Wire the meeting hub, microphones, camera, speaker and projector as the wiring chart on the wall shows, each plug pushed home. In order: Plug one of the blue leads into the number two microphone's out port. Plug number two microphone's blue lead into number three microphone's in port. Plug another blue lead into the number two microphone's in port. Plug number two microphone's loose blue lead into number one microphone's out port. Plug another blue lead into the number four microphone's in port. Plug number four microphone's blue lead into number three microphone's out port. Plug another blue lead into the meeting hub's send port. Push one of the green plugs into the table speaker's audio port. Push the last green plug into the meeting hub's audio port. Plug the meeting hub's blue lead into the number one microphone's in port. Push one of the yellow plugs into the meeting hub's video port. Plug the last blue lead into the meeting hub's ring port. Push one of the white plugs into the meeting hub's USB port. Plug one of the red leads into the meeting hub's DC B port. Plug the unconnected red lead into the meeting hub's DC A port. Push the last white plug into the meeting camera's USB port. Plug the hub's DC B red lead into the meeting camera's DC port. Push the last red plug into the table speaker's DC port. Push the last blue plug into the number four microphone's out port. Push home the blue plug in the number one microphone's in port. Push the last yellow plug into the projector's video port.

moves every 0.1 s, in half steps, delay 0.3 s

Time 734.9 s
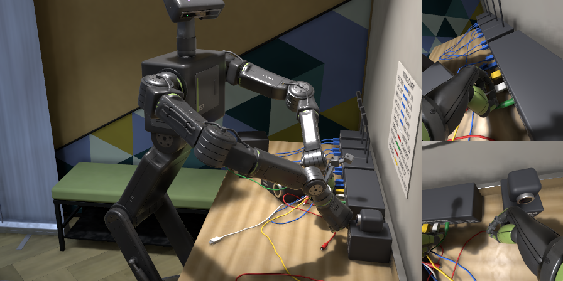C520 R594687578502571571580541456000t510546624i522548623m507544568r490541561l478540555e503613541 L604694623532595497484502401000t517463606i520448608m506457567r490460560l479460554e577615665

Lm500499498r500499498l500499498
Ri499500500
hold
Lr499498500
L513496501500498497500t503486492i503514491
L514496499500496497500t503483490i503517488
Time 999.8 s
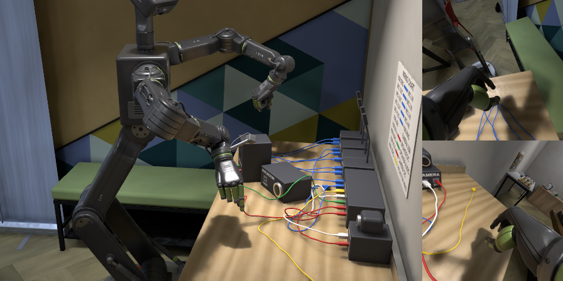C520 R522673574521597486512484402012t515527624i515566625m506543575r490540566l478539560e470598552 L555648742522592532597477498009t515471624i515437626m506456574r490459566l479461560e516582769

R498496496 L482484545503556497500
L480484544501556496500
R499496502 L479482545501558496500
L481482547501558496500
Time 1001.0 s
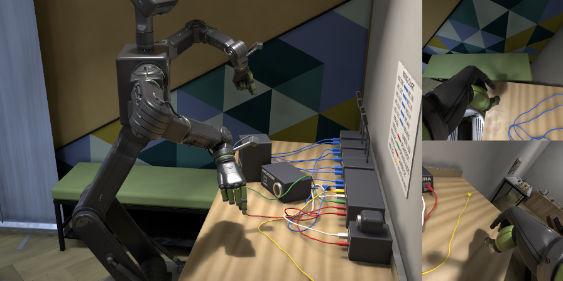C520 R523671567519597483514480403013t515527624i515566625m506543575r490540566l478539560e462598551 L544637769544588482516472405010t515471624i515436625m506456574r490459566l479461560e477578809

L478480547501558493500
L476478546501556490500
L475476542502552489500
L476478534502538489500
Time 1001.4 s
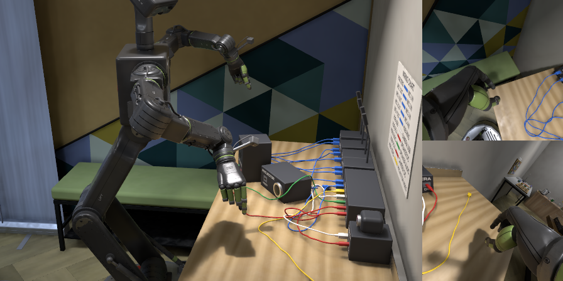C520 R523671567519597483514480403013t515527624i515566625m506543575r490540566l478539560e462598551 L541634777537586466479472406010t515471624i515436626m506456574r490459566l479461560e460586816

L478482523502524489500
L488490511501512493500
L496496502
hold
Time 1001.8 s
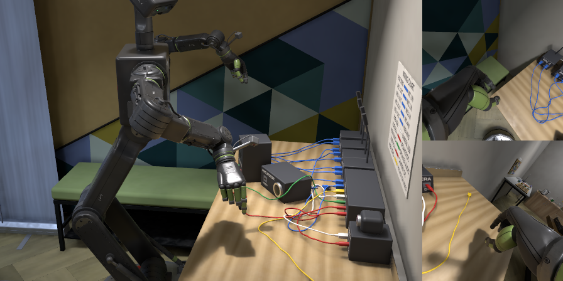C520 R523671567519597483514480403013t515527624i515566625m506543575r490540566l478539560e462598551 L536629785531584456448476418010t515471624i515436625m506456574r490459566l479461560e440597818

hold
hold
hold
B500500501
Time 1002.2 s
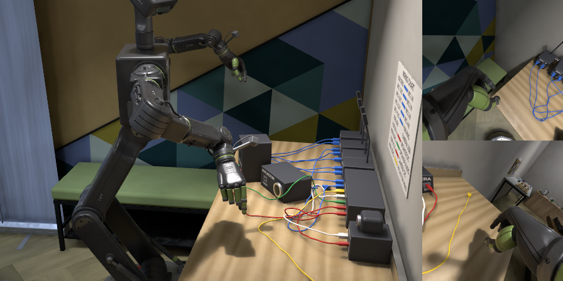C520 R523671567519597483514480403013t515527624i515566625m506543575r490540566l478539560e462598551 L535628786531583455445477420010t515471624i515436625m506456574r490459566l479461560e437600818

B504502508
B510506520
B517510535
R506498505499500502500 L505504507500500500500 B523514548
L506504508 B528517559
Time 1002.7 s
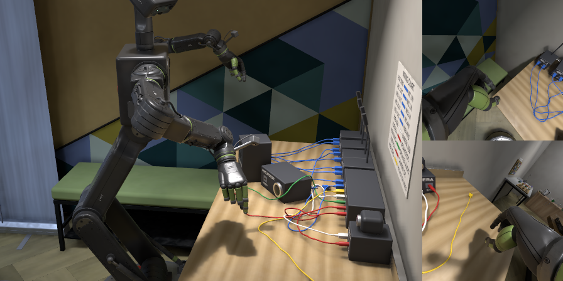C520 R525671568520597483515480403013t515527624i515566625m506543575r490540566l478539560e463598551 L533628788532583455446478419010t515471624i515436625m506456574r490459566l479461560e436600818

B532520567
B534521572
B535522575
B533521572
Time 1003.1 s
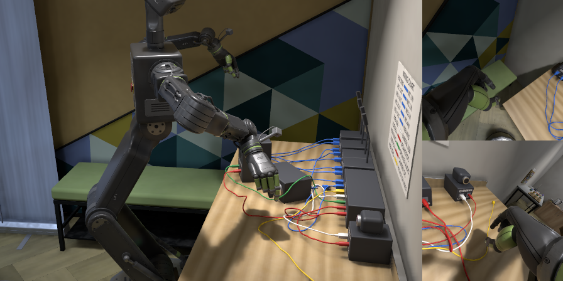C520 R552671590522597486530480407013t515527624i515566625m506543575r490540566l478539560e490598562 L527628809539584461459478412010t515471624i515436625m506456574r490459566l479461560e427600823

B532520568
B528517560
B523514550
B518511538
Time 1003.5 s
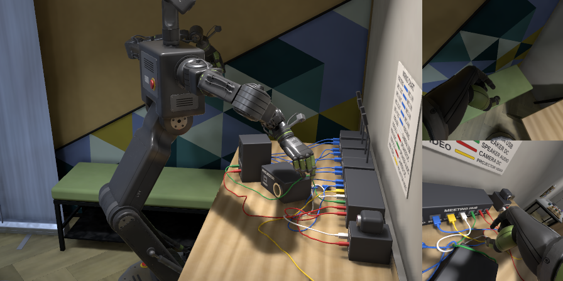C520 R584671629524597491550480416013t515527624i515566625m506543575r490540566l478539560e529598587 L511628836546584470479478405010t515471624i515436625m506456574r490459566l479461560e410600828

B511506522
B504502509
hold
hold
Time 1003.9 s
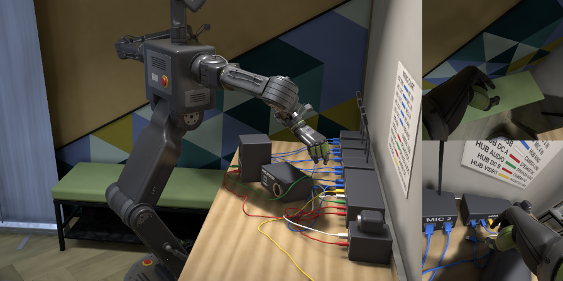C520 R598671656525597494561479423013t515527624i515566625m506543575r490540566l478539560e552598609 L498629852550583477492478403010t515471624i515436625m506456574r490459566l479461560e398600829

hold
hold
hold
hold
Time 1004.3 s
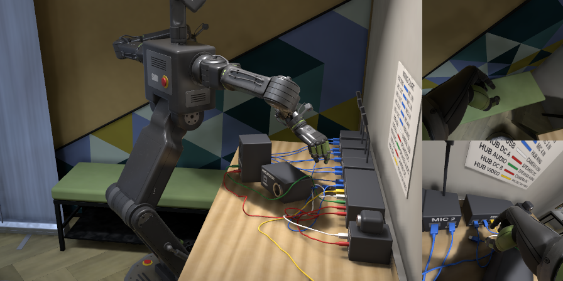C520 R599671656525597495561480423013t515527624i515566625m506543575r490540566l478539560e554598612 L497628851550583477493478403010t515471624i515436625m506456574r490459566l479461560e397600829

hold
hold
R497498485509498505500
R498500472515496510500
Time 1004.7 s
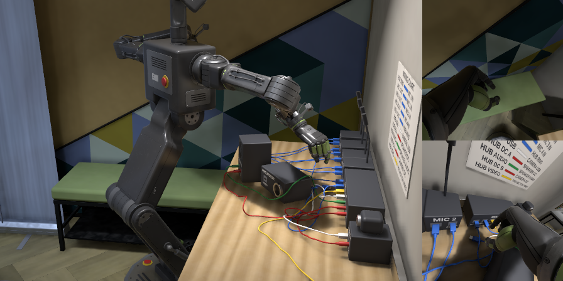C520 R599671657525597494561480424013t515527624i515566625m506543575r490540566l478539560e554598612 L498628852550584477493478403010t515471624i515436626m506456574r490459566l479461560e397600829

R496506459521494516500
R494516458522494517500
R496522470515496510500
R499524489506498505500
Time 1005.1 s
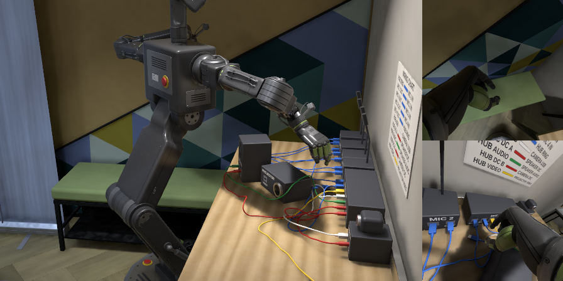C520 R599671653520598502563489424013t515527624i515566625m506543575r490540566l478539560e548598607 L498628852550583477493478403010t515471624i515436625m506456574r490459566l479461560e397600829

R500516500
hold
hold
hold
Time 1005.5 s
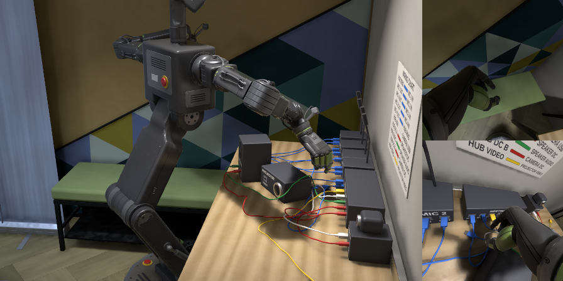C520 R598676649513598512566500425013t515527624i515566625m506543575r490540566l478539560e538599602 L497628852550583477493478403010t515471624i515436626m506456574r490459566l479461560e397600829

hold
hold
hold
R502498501
